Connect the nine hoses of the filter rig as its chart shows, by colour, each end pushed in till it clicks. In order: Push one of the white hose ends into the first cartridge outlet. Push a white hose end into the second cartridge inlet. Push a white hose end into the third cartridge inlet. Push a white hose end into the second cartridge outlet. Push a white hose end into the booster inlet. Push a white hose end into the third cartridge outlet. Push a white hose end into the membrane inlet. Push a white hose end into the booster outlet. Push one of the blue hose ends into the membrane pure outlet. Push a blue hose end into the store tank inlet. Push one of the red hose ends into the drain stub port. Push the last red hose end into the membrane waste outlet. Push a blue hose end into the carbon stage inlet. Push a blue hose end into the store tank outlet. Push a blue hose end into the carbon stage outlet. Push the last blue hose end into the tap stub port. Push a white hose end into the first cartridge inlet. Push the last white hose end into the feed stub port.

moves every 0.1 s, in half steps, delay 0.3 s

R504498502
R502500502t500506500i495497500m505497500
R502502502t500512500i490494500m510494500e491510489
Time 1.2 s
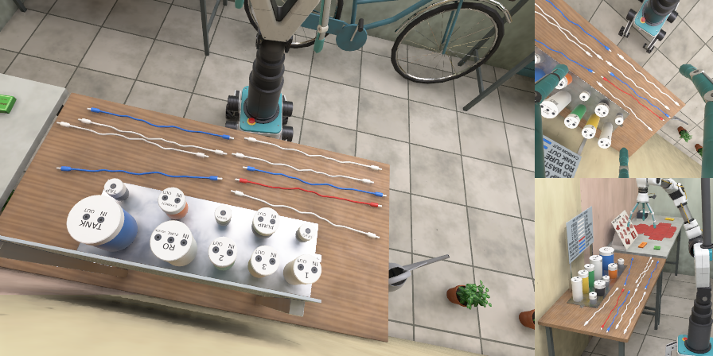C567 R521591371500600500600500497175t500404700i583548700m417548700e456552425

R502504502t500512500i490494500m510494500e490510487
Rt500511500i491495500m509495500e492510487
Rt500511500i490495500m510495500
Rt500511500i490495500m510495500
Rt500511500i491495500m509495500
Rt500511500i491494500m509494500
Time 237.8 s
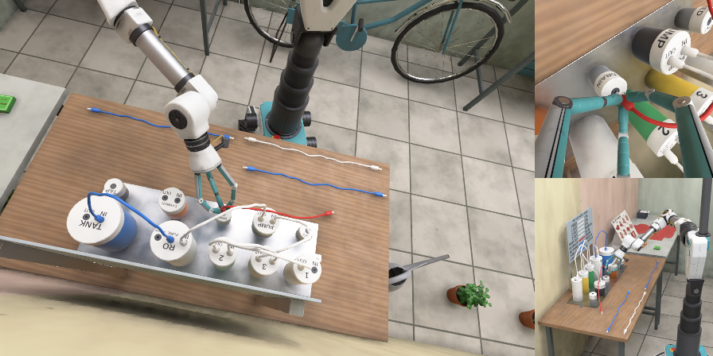C567 R491699306529579446530439427009t500491697i511505698m490505698e421609415

R500502498
R500504500
R502504502
R502506502m520497493
R502506502m520496492
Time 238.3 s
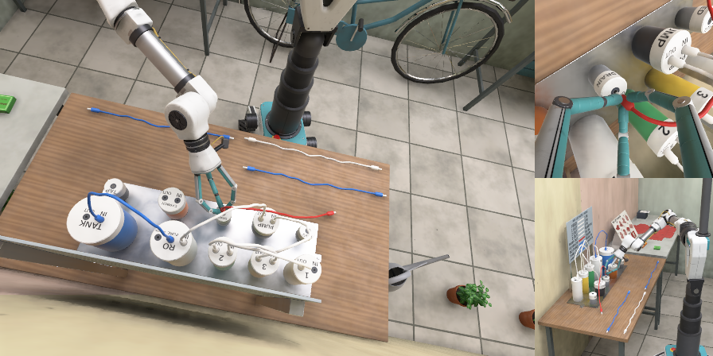C567 R491700306529579446530439427009t500491697i511505698m490505698e421609415

R502506502m520497493
hold
Rm520496492
hold
Rt500500499
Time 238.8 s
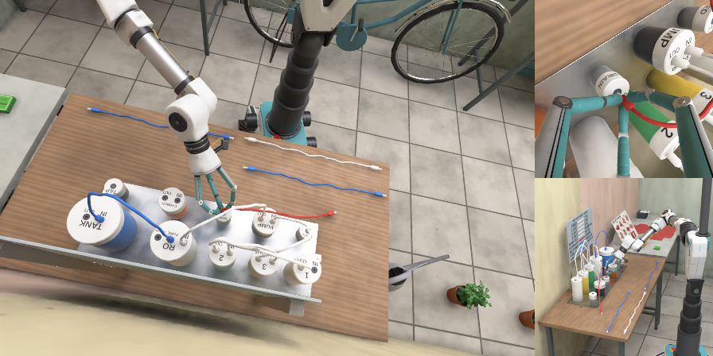C567 R491701305529579446530439427009t500491697i511505698m490505698e421609414

Rt500500499
Rt500500501i480497492
R502500502t500503500i475495490m524494490
R501504504i474494489m525494489
R500508504
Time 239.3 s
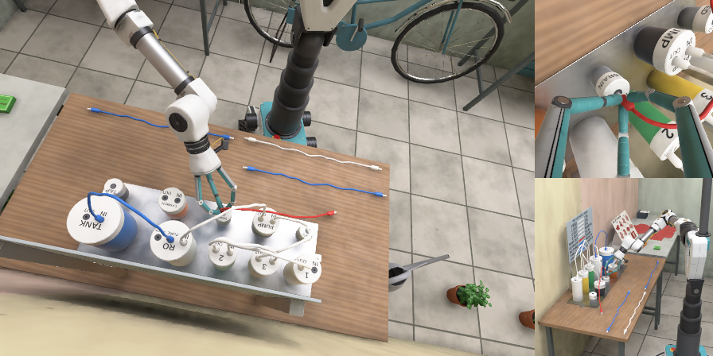C567 R491702305529579446530439427009t500491697i511505698m490505698e421609414

R500512504i476496491m523495491
R500514504e500498496
R500514504e500498498
R500514504500500502500e500496496
Ri476494490m523494491e500498498
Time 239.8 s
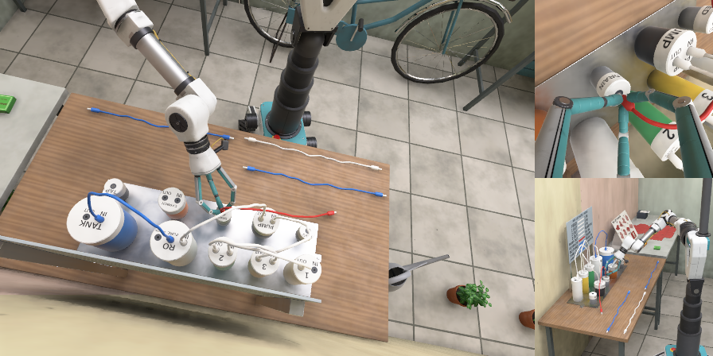C567 R491702306530579446530438427008t500492697i511506697m490505697e421609414

R502504500
R504498500
R504494499i487497496m512497496
Rt500501500i500500501m501500500
Rt500499500i501501500m499501500
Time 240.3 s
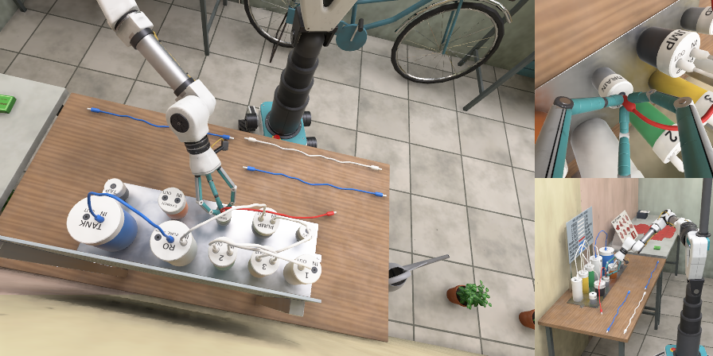C567 R491704306529578445530438428009t500493697i511507697m490506698e422609414

Rt500498500i501502500m499501500
Rt500498500m499501500
Ri500501500
R502494498504498502500t500499500
R504486497513496510500i499501500
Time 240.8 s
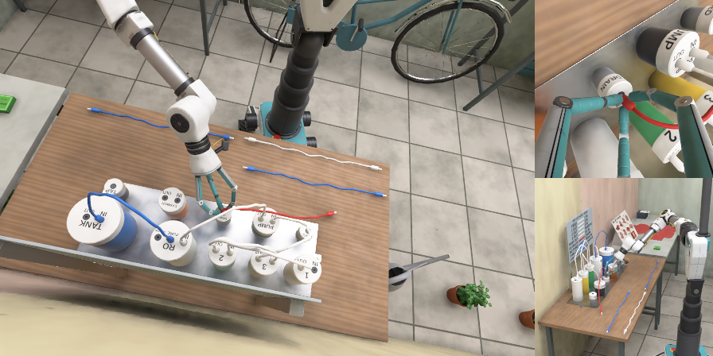C567 R491703306529579446530439427012t500491697i513507698m488507698e422609414

R507480493522494515500
R509474493528492520500m501500500
R509474493530492522500i499501499
R509474493530490522500t500502499
R511478495524492519500
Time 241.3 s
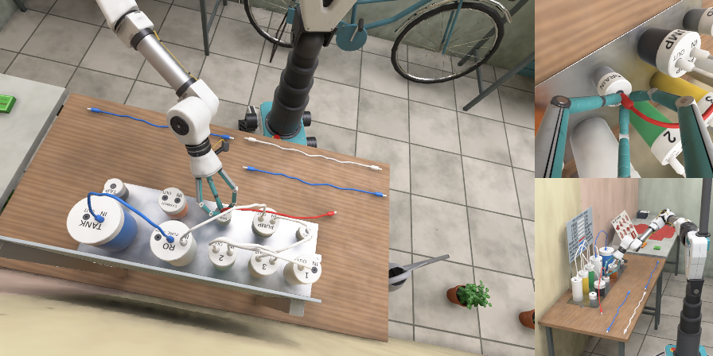C567 R491703305528581449533442425015t500489697i514508698m488507698e423607410

R508484499t500502499i499499500
R506490503507498507500
hold
R502496502t500493503i500499502m501499502
hold
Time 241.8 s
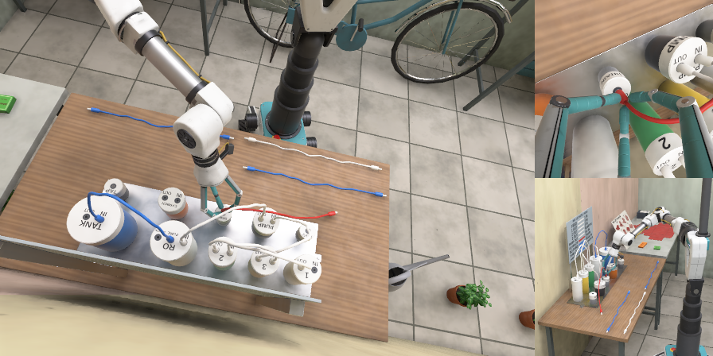C567 R492699305518593467544463418014t500489697i513509697m489507698e428602399

Ri499499501m502498501
Ri497498500m504497500
Ri496498500m505497500
Ri496498500
Ri496498500m501500500
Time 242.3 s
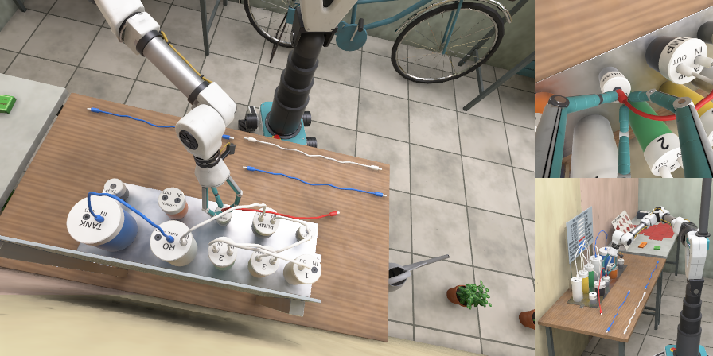C567 R492699305517593469545464418016t500483699i512507699m490506700e429601398

Rt500502500i499499500m503498499
Rt500507498i493496497m509495496
Rt500513496i485491494m517490493
Rt500517493i477487489m524487488
Rt500511496i482490492m519490491
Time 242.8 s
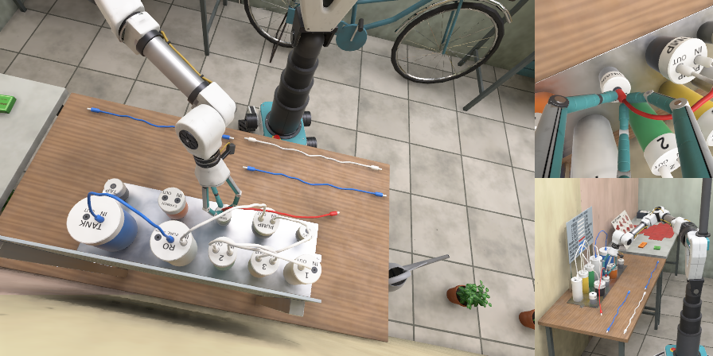C567 R492698305517593468545464418012t500483700i509506700m492504700e429601398

R501502504t500503499i489495496m512494495
R500508504t500501500i491497497m510496496
R497514506
R495520507i491496497
R495524507
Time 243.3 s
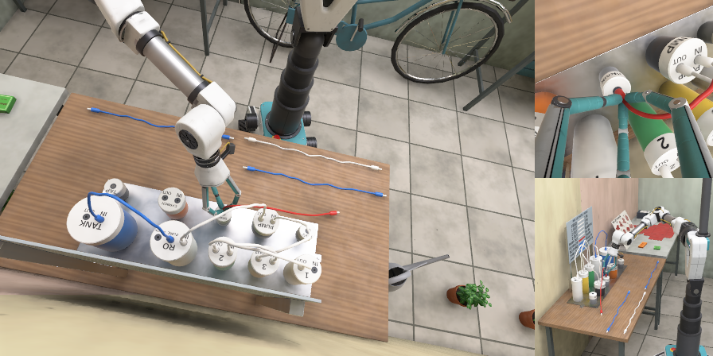C567 R492698305517593468545464418004t500490697i508503699m494502699e429601399

R495526507
R495528507
R495530507
R495530507
R495526507
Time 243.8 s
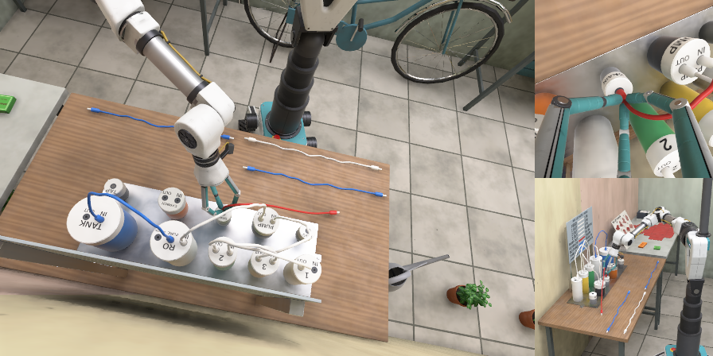C567 R491700305517593468545463418005t500491696i508506699m494504699e428602399

hold
hold
hold
R500504504
R502490502t500499501
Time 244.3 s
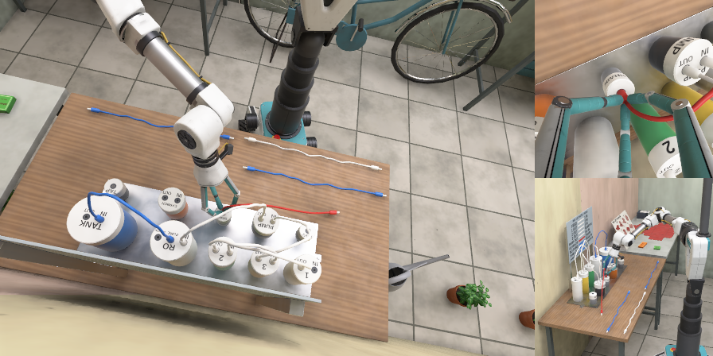C567 R491701305517593467545463419006t500492696i508508699m494506699e428603399

R502488502t500496502i495495498m505495498
Rt500492502i503500499m495501499
R501492504t500489502i508504500m489505500
Ri509504500m488506501
R504494502
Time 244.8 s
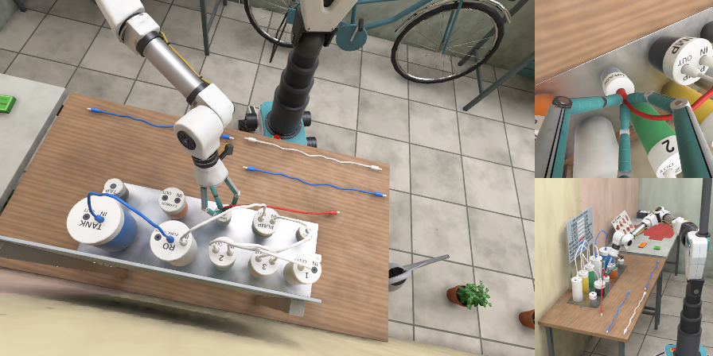C567 R491700305517593468545464418006t500491697i509506700m494505699e428603399

Ri502501500
hold
hold
hold
hold
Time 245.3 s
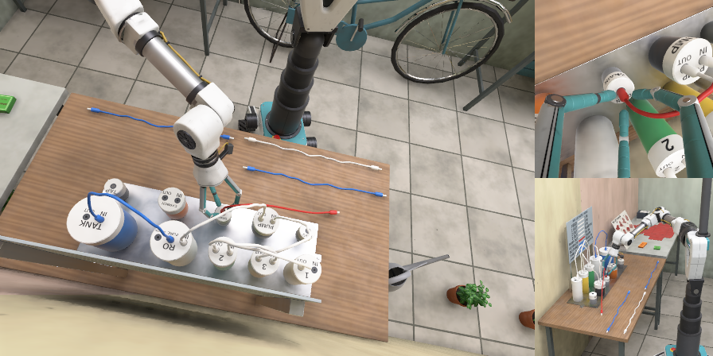C567 R491700305517593469545464418028t500480699i518510700m482510700e428602399

R497486512t500499500i501501500
R491476521
R486460535
R486450545
R502440553506508501500
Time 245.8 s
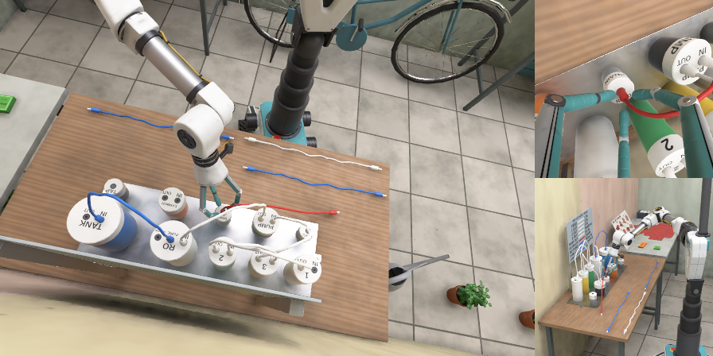C567 R490699306517593469545464418029t500479699i518511699m482510700e428602400

R525438558512518503500
R562446550517530506500e516474470
R592462540521536507500
R608476525525542507500
R611488518528544505500e569462394
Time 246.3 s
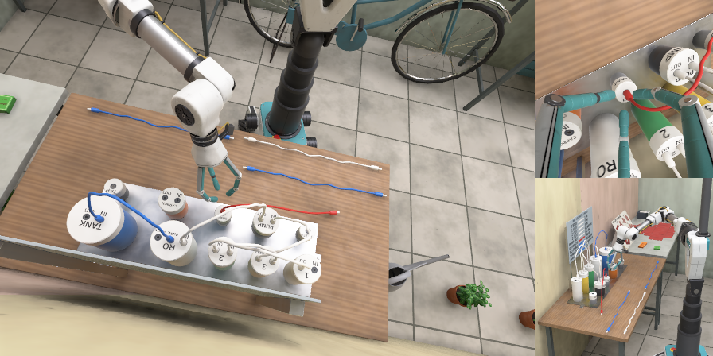C567 R490689315515594470540467415030t500479699i519511699m482510700e424602407

R605492511528544503500e577460397
R602494508526544501500
R596496508526544499500
R592498507525544495500
R588500505525544493500
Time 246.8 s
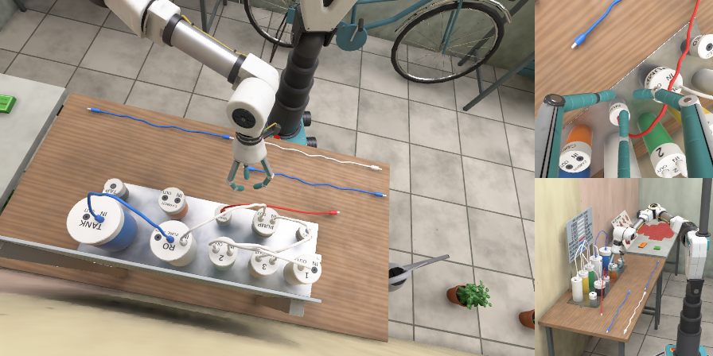C567 R510685321504599485514485402030t500479699i519511699m482510700e435594389

R586502505525544493500
R584502502523544491500
R584504504524544489500e554504458
R580506504522544487500e549504464
R580506504522544487500
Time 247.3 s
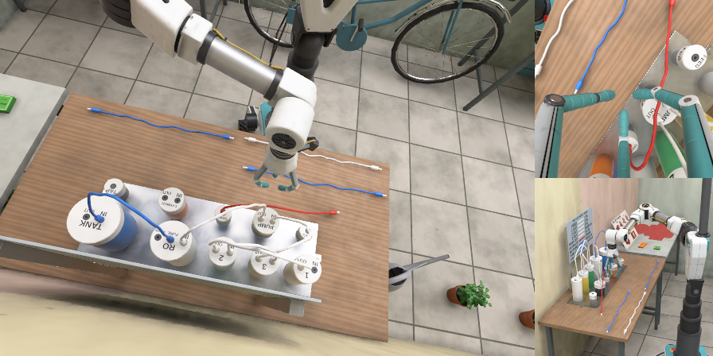C567 R528686322506600502482503402030t500479699i519511699m482510700e451591374

R580508502520544484500
R578510502520544484500
R578512502518544482500
R578516502517544480500
R579518500515544480500
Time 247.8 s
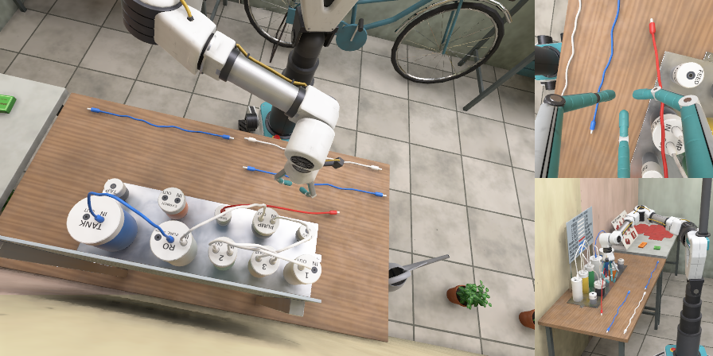C567 R546687323517598514454520413030t500479699i519511699m482510700e461591366

R579524500513546477500e511528491
R579528498513546477500
R579534494511546477500
R577540483509544477500
R568548470507544477500
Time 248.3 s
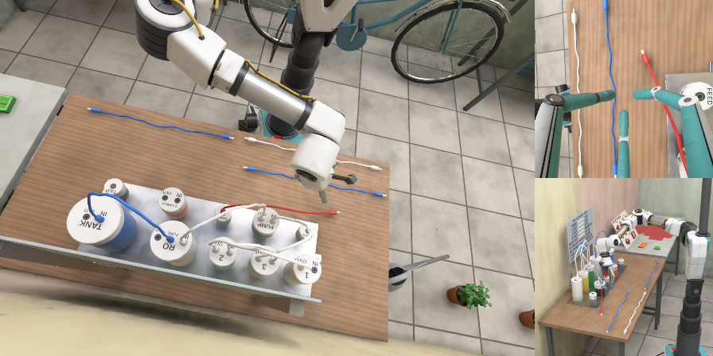C567 R563691323535592517434537435030t500479699i519511699m482510700e466597363

R543556449505544474500
R518562436505544474500
R501570442503538478500
R501574460500530484500e497554506
R508568485499518490500e506542501
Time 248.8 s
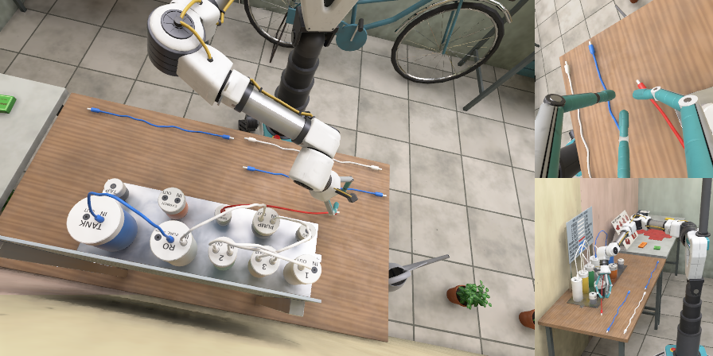C567 R577700316554584509425552460030t500479699i519511699m482510700e469605361

R514554502
R511534507
hold
hold
hold
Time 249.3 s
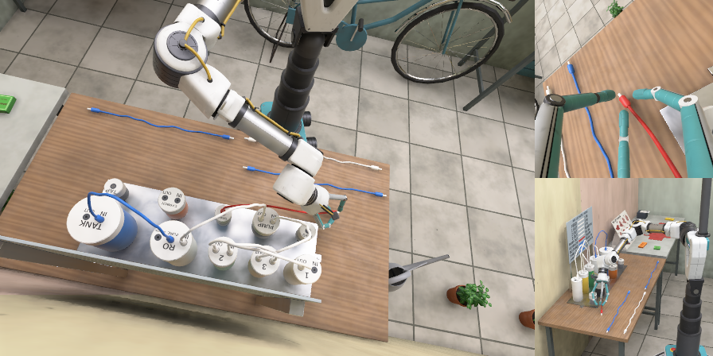C567 R579713309562578500425560473030t500479699i519511699m482510700e469615361

hold
R511506511500500502500
R518514518499500506500
R525524523499500508500
R526528521497502508500
R520530517
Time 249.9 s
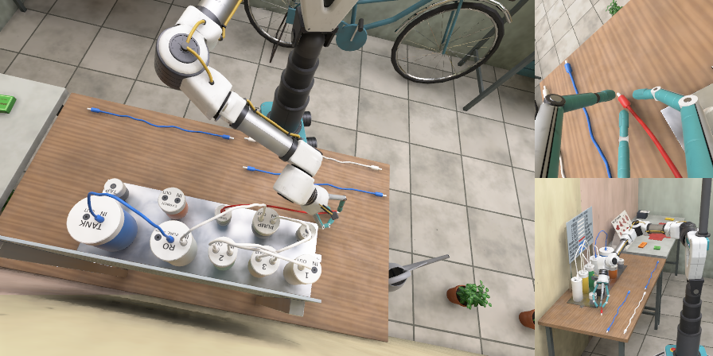C567 R579715310562579500424560473030t500479699i519511699m482510700e470616361

R513530510
R510524503500500502500
R506522501
hold
Rm499501500
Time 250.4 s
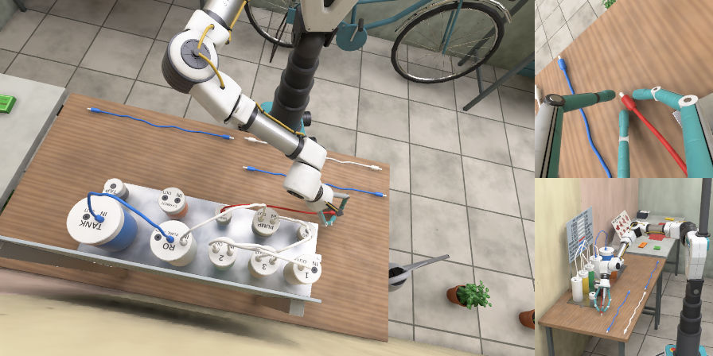C567 R583722313559581499422556473030t500479699i519511699m482510700e474617359

hold
Rt500502500i498499500m502501501
Rt500507500i493496500m503500501
Rt500509500i491495500m503500501
R502500502t500504500i496497500m504500500
Rm500502500
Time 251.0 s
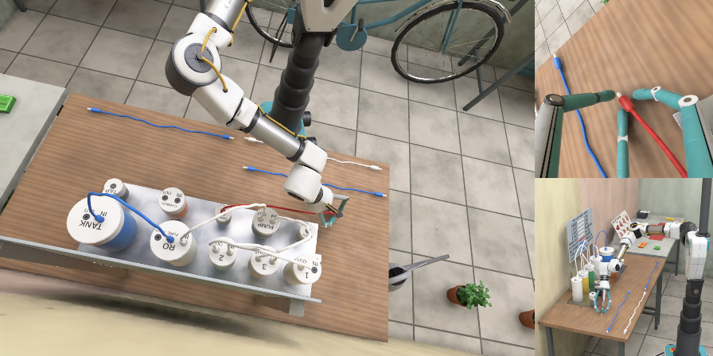C567 R583724313558581499422556473028t500479699i519511699m483508699e475619359

Rt500504498i494496497m507498498
Rt500512496i485492494m515493495
Rt500517494i477488490m522488491
Rt500512496i482490493m518491493
R502494502t500509497i485492494m514494495
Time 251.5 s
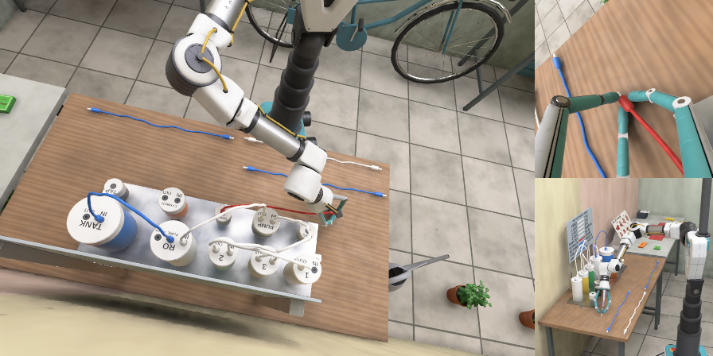C567 R583724313558581499422556473015t500486699i512506699m488506699e476619359

R502490502t500508497
R502480502
R502472502
R502464502e492480501
R502462502e492478501
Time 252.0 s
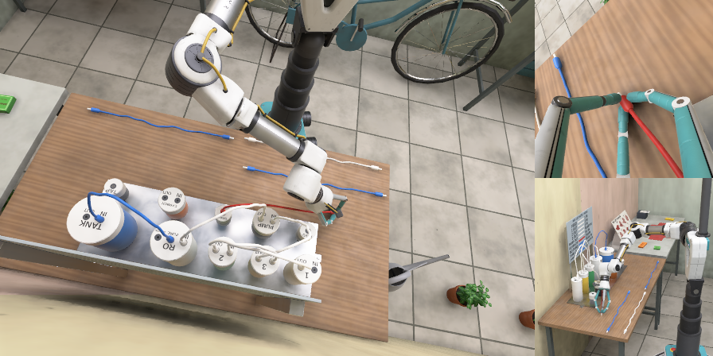C567 R583724313558581499422556473010t500489698i511505699m490505698e475619359

R501470504
R502482502
hold
hold
hold
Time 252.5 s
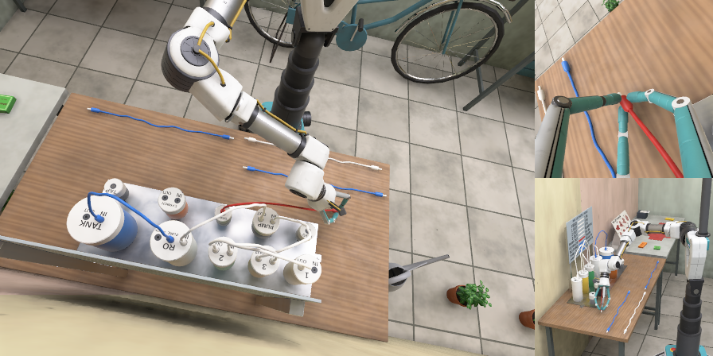C567 R584718313558581499422556473010t500489698i511505699m489505698e474615359

hold
R496474503500496502500
R483450506500492504500
R455428509499482510500
R426422515498472514500i485493494m515495494
R403426518496462518500e449452524
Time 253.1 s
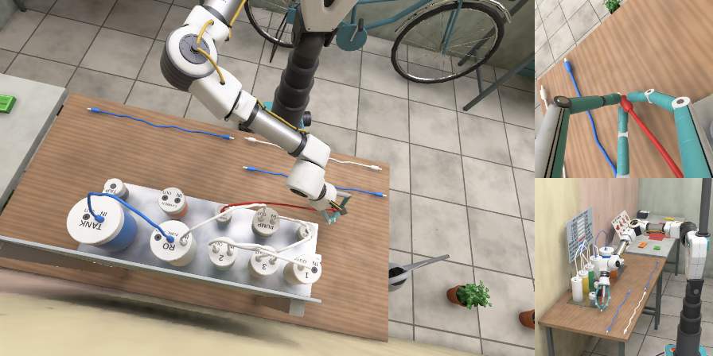C567 R583716313558582500422556472010t500489698i511505699m489505698e474614359

R391430521496458520500i483492494m516494494e448454526
R388436523493454521500t500510497i481491492m518493493e452454526
R392440523493454523500t500512496i479490491m520491492e456458527
R397444522491454523500t500513496i478489490m521491491e463460526
R401448520489454523500e465466526
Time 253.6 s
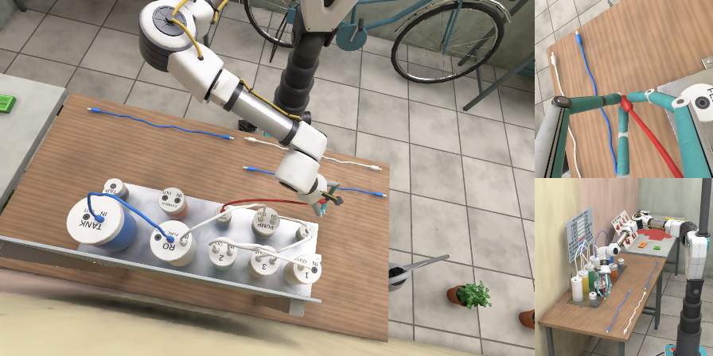C567 R566702316548587508424547454010t500489698i511506699m490505698e465605363

R403450520487454521500t500512496i477489490e464464528
R405452523487454521500
R407454521485454520500t500506498i484493494m515495495
R409456521484454518500
R411456521484454518500m515495494
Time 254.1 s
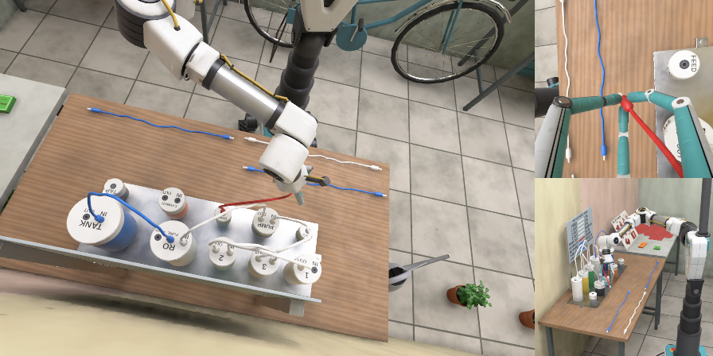C567 R543692320531594514437531429009t500490698i511506699m490505698e456597369

R411458521482456516500
R411458519480456514500
R409458517480456514500e442490561
R409458517478454511500e444494564
R407460515479454509500e443498570
